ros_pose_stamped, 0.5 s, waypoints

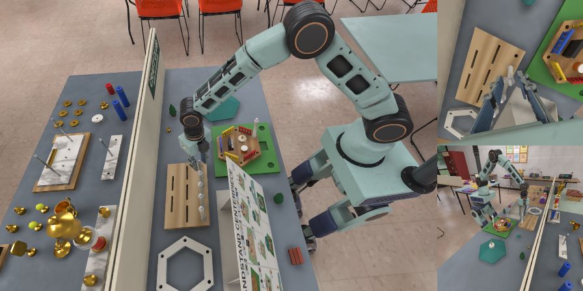R 563 -105 891, 0 0 -100, -80 -59 0, 35. Base. Camera 539 366 1659, -6 -57 -82, -99 14 -2
pose: {position: {x: 0.5635, y: -0.1053, z: 0.8913}, orientation: {x: -0.893, y: 0.451, z: -0.002, w: 0.000}}
gripper: {position: 0.0349}
base: {forward: 0.0000, left: 0.0000, turn_left: 0.000}

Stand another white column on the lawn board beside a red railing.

pose: {position: {x: 0.5634, y: -0.1052, z: 0.8910}, orientation: {x: -0.893, y: 0.451, z: -0.002, w: 0.000}}
gripper: {position: 0.0072}
